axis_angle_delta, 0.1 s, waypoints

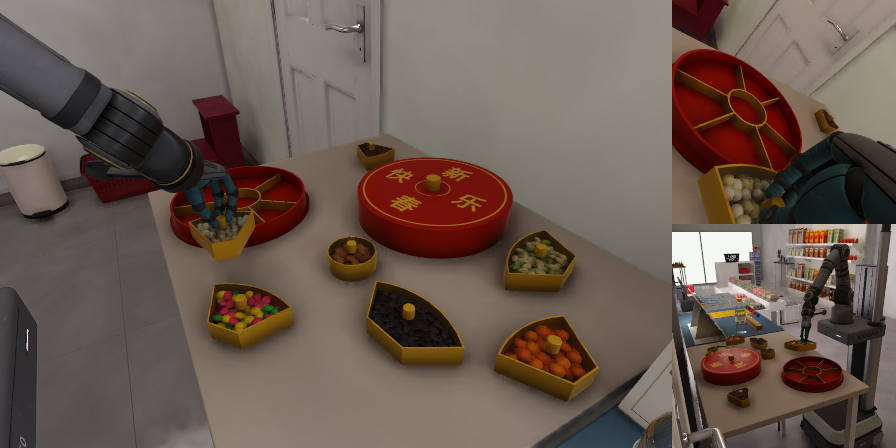R 437 160 942, 6 5 -100, 80 60 8, 7, tips 12 30 104, 18 49 105, 3 51 105. Base. Camera 331 -374 1254, 42 73 -54, 85 -52 -5

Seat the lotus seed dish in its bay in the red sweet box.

position: -0.7 2.8 1.0; rotation: -0.02 0.03 1.00 20.1; gripper: 0.0; thumb: 0.1 1.5 -0.6; index: -0.1 -0.9 -0.3; middle: 0.0 -0.5 -0.2
